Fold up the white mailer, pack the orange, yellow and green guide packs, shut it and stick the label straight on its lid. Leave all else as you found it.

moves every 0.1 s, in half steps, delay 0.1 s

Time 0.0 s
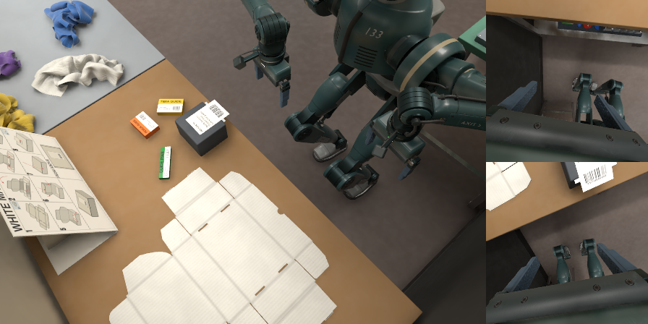C563 R505710412500600500447500585110e486667483 L576714358500600500446500584110e650670353

hold
R500496500 L500496500
R500484500e500484500 L500484500e500484500
R500468500e500468500 L500468500e500468500
R500456500e500456500 L500456500e500456500
R500448500e502452500 L500448500e500450502
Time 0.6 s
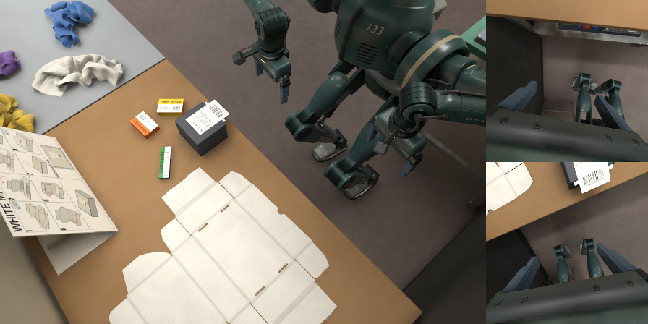C563 R505706412500600500447500585110e486663483 L576710358500600500446500584110e650666353

R500448500e502452498 L500448500e500450502
R500452500e502454500 L500450500e500454502
R500460500e500460500 L500460500e500460500
R500462500e498462500 L500464500e500462498
R500458500e498458500 L500460500e500458500
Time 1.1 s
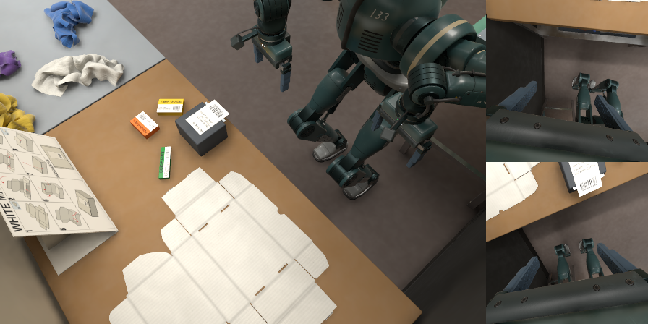C563 R505693412500600500447500585110e486651483 L576697358500600500446500584110e650654354

R500456500e500456500 L500456500e500456500
R500458500e500458500 L500458500e500458500
R500464500e498460500 L500464500e500462498
R500474500e498464502 L500474500e501468496
R500488500 L500486500
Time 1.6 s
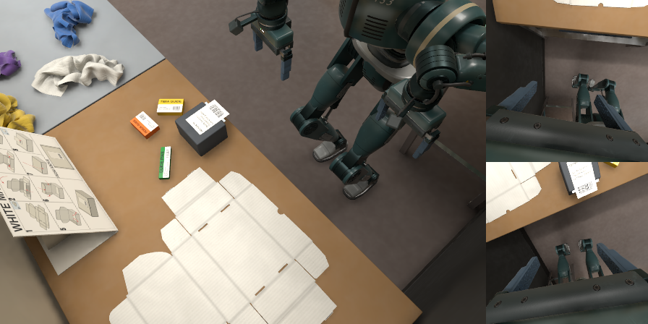C563 R505682412500600500447500585110e486640483 L576686358500600500446500584110e650643354

hold
L500500500
hold
hold
hold
B504498509
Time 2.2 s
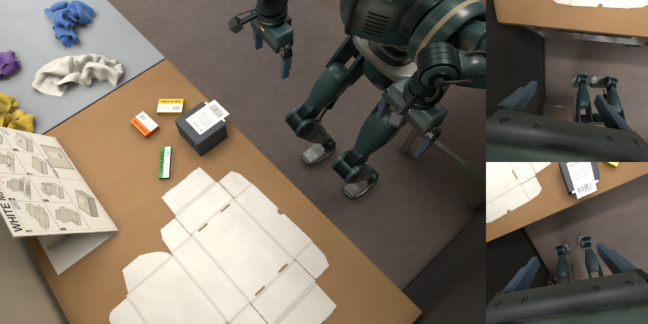C563 R505682412500600500447500585110e486638483 L576685358500600500446500584110e650641353

B511495524
B519492542
B525489556
B529488565
B530488566
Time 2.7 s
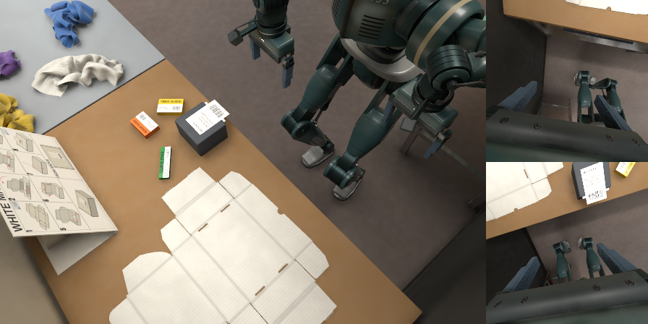C563 R504681401500600500438500578110e477638470 L581685355500600500437500578110e655641359

B528489562
B523490552
B516493536
B507497517
hold
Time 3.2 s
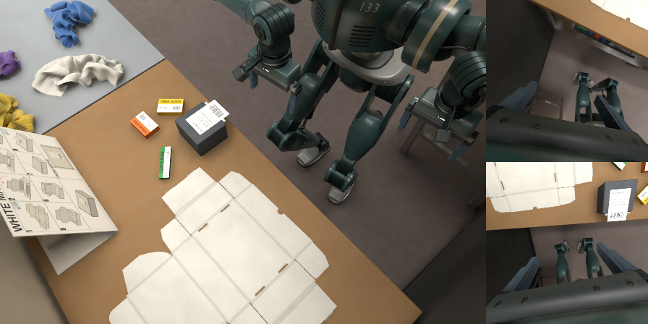C563 R506682381500600500423500564110e466638444 L590685352500600500423500563110e662641371

hold
hold
hold
hold
hold
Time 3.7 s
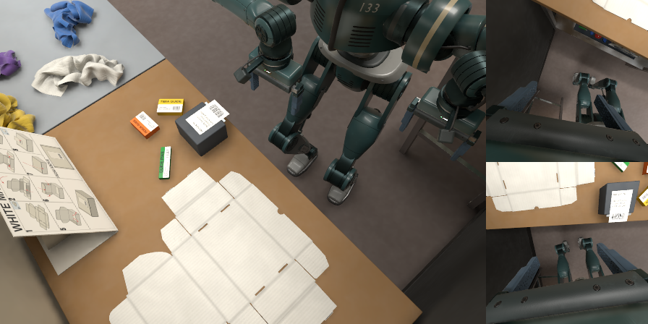C563 R506682381500600500423500564110e466638443 L590685352500600500422500563110e663641371

R519502497500510488500 L503516493500492500500
R540504495503522474494 L507534483498484498492
R557502490507532461500 L509548475498480500500
R565496488509540453492 L507554473498480502491
R572488483514548448500 L504556470497480504500
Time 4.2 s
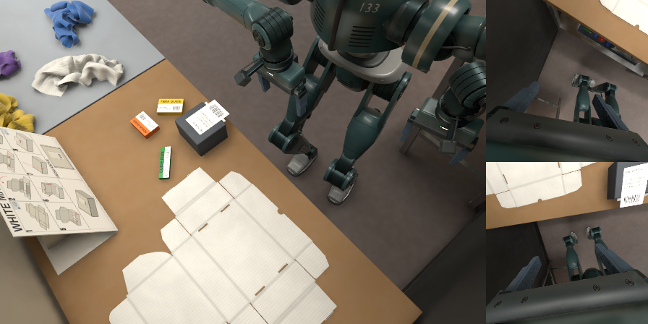C563 R515682380521598501437513576100e464643441 L592693349500600499416501554098e664646370

R575480477516552444495 L500554469497482506494
R572472473521552443500 L494552468496484509500
R565462467525554442495 L490552468495486513494e505548493
R556454462527554442500 L482550468497490518500e505538497
R545450453529552442496e494528497 L473544469496494520493
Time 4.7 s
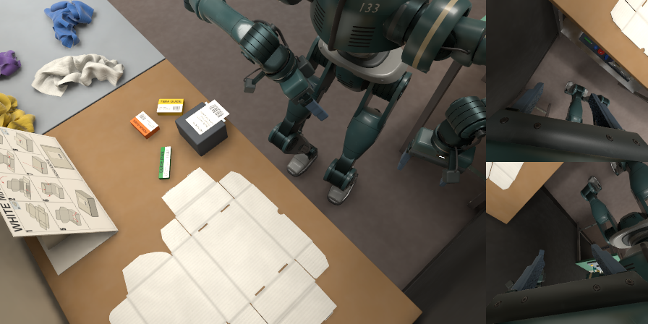C563 R532676374562578497482517597090e463650439 L591706341494600496409496542084e665656368

R532448447531552443500e494528497 L467540469496498522500
R521446441531550443495e494528499 L460536472496500524494
R510446435531550443500 L454532475495504526500
R497446430533550443496 L450526474493506525495
R483450426535550443500 L446522476494506523500
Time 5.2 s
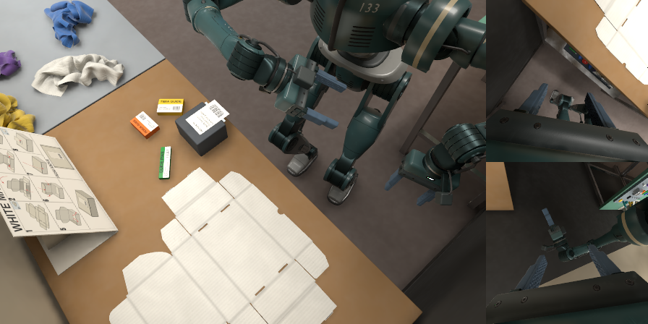C563 R540662359588541477531486594081e462658438 L581716334474596493411478541071e666663366

R472452422533550443496 L445520480494508521495
R458460417533548443500 L443518479494508521500
R446466419533548441495 L442514481494508519495
R434474419533548441500 L442514481493510517500
R423482421533550441496 L442512483493510515496
